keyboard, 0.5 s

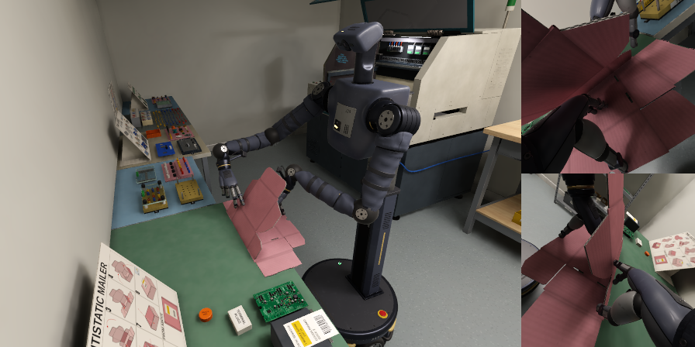R -154 686 1114, 1 100 -2, 34 -2 -94, 75, tips 21 33 125, 34 140 101, 6 106 125, -10 40 67, -21 39 61. L 10 737 1037, 1 100 1, 92 -1 39, 96, tips 15 12 123, 21 -106 124, 4 -111 124, -13 -107 122, -28 -104 102. Base. Camera 1613, -2 45 89, 100 5 0

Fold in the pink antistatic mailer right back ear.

R> d8 f4 w4 i1 index 7 -1 -2 L> x6 middle -1 3 0
